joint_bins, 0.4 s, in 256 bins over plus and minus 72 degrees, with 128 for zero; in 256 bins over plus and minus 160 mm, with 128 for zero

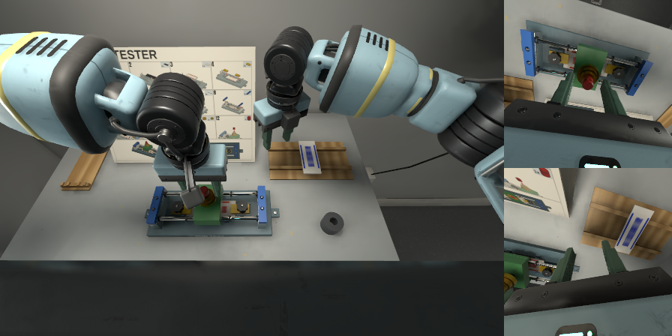R joints 105 19 -83 88 82 -94 39, 520 -61 122, 0 0 -100, 48 -88 0, 47. L joints 124 31 -105 124 -87 78 92, 374 101 130, 0 1 -100, -1 100 1, 46. Torso joints 438. Base. Head 0 56. Camera 167 0 518, 56 0 -83, 0 -100 0

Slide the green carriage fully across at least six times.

128 128 128 128 128 128 128 108 128 128 128 128 128 128 128 179 128 128 128 128 128 128
